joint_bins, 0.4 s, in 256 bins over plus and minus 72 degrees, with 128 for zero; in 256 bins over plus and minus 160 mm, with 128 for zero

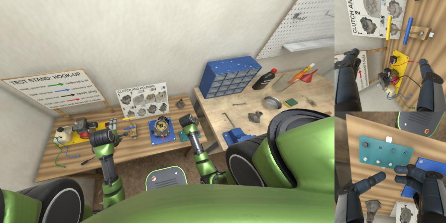R joints -5 -13 112 -38 -87 -107, 401 -259 931, 0 2 -100, -33 94 2, 16, tips 0 -17 130, 12 16 130, -12 15 131. L joints 4 -18 136 0 -109 0, 446 247 1077, 76 5 -64, -64 -4 -76, 126, tips 0 75 145, 12 -74 147, -12 -74 147. Torso joints 772. Base. Head -12 58. Camera 99 -14 1764, 52 -11 -85, -21 -98 0

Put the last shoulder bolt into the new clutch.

148 128 121 127 130 136 31 128 128 128 128 128 128 128 128 128 128 128 128 128 128 128 255 128 128 128 128 128 128 128 128 128 128 128 128 128 128 128
